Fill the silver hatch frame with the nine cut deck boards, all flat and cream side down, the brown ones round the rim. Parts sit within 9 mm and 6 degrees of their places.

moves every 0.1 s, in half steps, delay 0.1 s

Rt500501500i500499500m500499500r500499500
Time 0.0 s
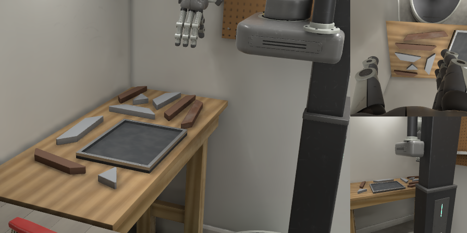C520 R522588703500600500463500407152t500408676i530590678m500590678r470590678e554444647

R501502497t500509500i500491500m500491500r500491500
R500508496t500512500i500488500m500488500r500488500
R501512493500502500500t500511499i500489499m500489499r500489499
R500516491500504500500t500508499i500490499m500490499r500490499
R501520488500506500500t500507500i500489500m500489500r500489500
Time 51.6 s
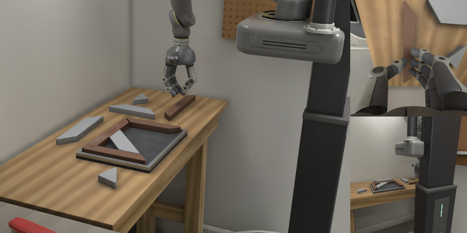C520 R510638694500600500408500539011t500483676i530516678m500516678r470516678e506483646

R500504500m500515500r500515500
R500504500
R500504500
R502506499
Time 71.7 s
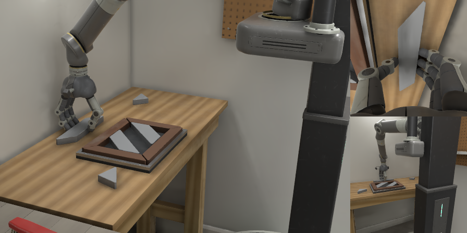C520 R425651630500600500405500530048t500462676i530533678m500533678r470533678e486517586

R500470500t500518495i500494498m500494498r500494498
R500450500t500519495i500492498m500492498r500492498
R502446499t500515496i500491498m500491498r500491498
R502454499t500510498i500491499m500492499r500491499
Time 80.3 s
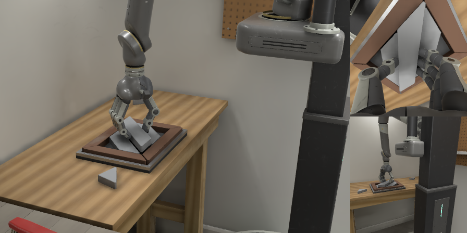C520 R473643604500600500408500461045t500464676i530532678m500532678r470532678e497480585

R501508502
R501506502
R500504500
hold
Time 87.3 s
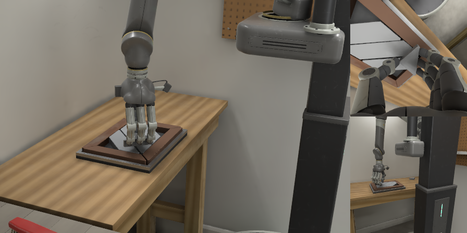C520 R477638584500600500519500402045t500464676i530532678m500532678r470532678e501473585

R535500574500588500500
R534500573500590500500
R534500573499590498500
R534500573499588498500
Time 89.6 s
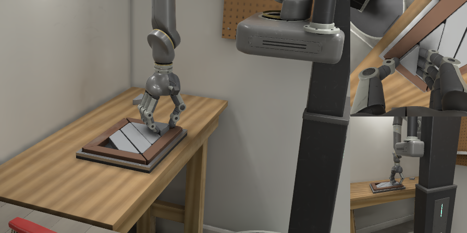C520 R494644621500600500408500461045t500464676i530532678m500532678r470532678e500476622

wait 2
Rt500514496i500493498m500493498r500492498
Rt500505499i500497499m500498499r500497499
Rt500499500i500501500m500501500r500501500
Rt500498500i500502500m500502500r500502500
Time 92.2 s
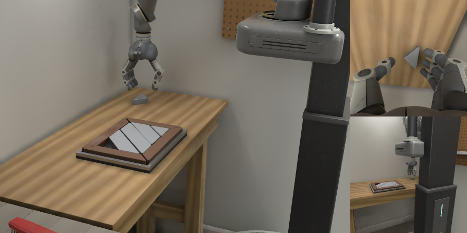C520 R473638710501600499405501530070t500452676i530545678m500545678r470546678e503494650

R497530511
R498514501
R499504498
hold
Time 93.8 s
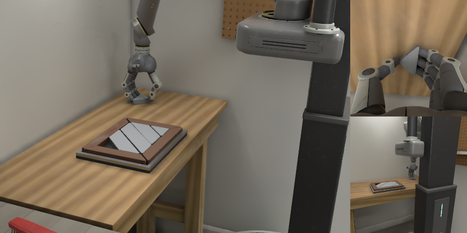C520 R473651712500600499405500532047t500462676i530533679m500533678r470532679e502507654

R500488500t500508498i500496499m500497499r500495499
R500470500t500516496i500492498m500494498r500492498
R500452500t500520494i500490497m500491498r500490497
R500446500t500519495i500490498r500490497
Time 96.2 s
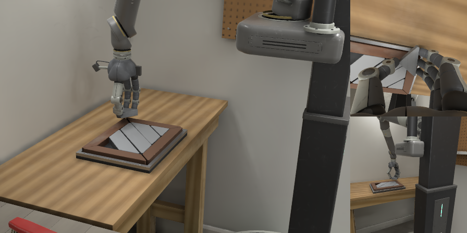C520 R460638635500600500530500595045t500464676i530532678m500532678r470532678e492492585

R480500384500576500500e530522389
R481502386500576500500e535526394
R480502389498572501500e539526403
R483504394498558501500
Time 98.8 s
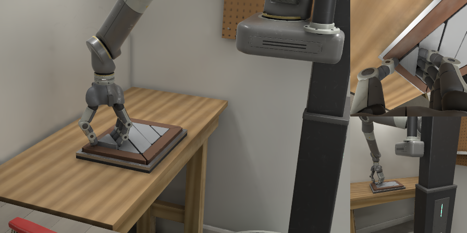C520 R452645589500600500592500540048t500461676i530532678m500532678r470532678e505506544

R500490500t500493500i500510500m500508500r500510500
R501472502t500488500i500514500m500513500r500515500
R503452501t500490500m500511500r500512500
R510426502r500507500e528448488
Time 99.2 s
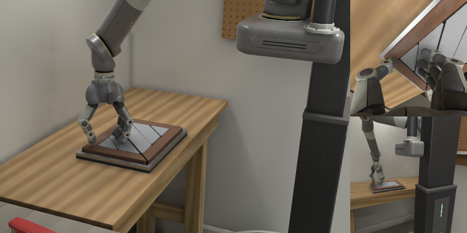C520 R452642589500600500592500540062t500456676i530542678m500541678r470542678e506503544

R521408501
R532410501
R538422503m500501500
R535442502
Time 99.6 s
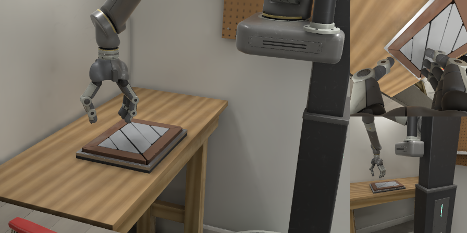C520 R456624589499600500592501540075t500450676i530548678m500548678r470548678e513489542

R525462500
R514482502
hold
R500500500
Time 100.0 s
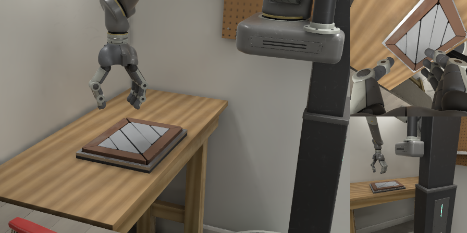C520 R462615589499600500592501540075t500450676i530548678m500548678r470548678e519481542

R500500500
hold
hold
hold
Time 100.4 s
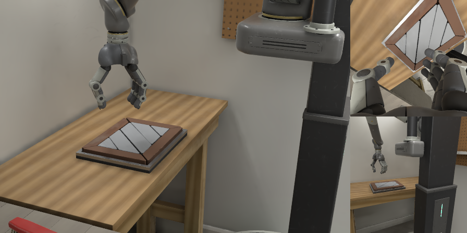C520 R462615589500600500592500540075t500450676i530548678m500548678r470548678e519481542

hold
hold
hold
hold
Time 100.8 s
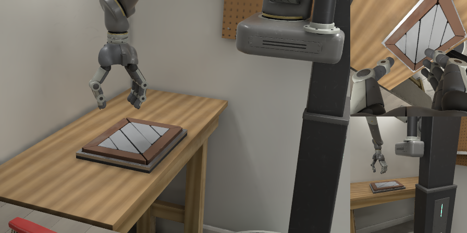C520 R462615589500600500592500540075t500450676i530548678m500548678r470548678e519481542

hold
hold
hold
hold
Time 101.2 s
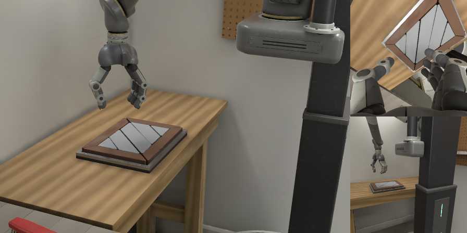C520 R462615589500600500592500540075t500450676i530548678m500548678r470548678e519481542

done
